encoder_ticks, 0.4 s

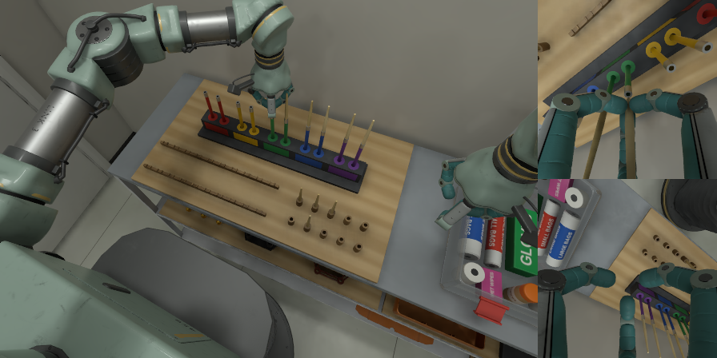R joints 108 59 -90 102 -124 129 81, 461 -348 1091, 0 1 -100, -13 99 1, 29, tips 0 -23 132, 20 11 132, -19 11 132. L joints 99 13 -100 66 -112 104 107, 601 69 994, 1 -1 -100, 4 100 -1, 4, tips 0 11 132, 8 -4 131, -9 -5 132. Torso joints 369. Base. Camera 161 -168 1565, 40 24 -89, 45 -89 -4
3277,2722,1028,3212,637,3520,2964,29,0,-23,132,20,11,132,-19,11,132,3173,2200,915,2803,774,3230,3263,4,0,11,132,8,-4,131,-9,-5,132,369,0,0,2048

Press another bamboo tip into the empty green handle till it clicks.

3277,2722,1028,3212,637,3520,2964,29,0,-23,132,19,12,132,-19,11,132,3158,2204,915,2815,764,3212,3281,0,0,6,129,5,-2,130,-4,0,128,369,0,0,2048
